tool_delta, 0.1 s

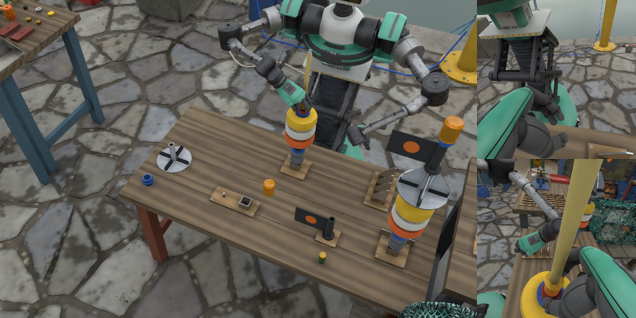R 221 1140 1261, 34 89 30, 65 0 -76, 36, tips 15 21 124, 24 72 125, 7 72 125, -10 40 65, -21 39 58. L 496 1337 1229, 46 89 2, 5 -1 -100, 18, tips 15 -30 124, 23 -63 125, 6 -64 125, -10 -40 66, -21 -39 60. Base. Camera 1523, -1 76 65, 100 2 0

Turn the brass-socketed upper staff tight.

R501502501523500452490t500505500i500495500m500495500r500500502l500499502 L500500500500500500501t500500500i500500500m500500500r500500500l500500500 B500500500
